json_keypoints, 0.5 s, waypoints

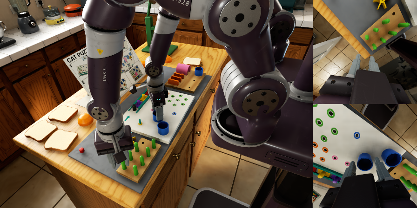R 393 11 66, -1 -1 -100, -70 71 0, 58. L 348 319 136, 1 0 -100, -77 -64 -1, 28. Base. Camera 56 564 640, 41 -66 -63, -87 -48 -6
{"right": {"points": [393.5, 11.4, 186.2, 420.2, -17.2, 66.2, 365.4, 38.7, 66.2]}, "left": {"points": [346.8, 318.5, 255.7, 329.2, 303.3, 135.5, 366.3, 334.2, 135.9]}, "base": [0.0, 0.0, 0.000]}

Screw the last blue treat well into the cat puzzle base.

{"right": {"points": [389.2, -74.5, 221.0, 426.3, -81.1, 100.6, 349.1, -68.6, 101.5]}, "left": {"points": [376.6, 218.6, 231.9, 359.2, 203.4, 111.7, 396.3, 234.2, 112.2]}}
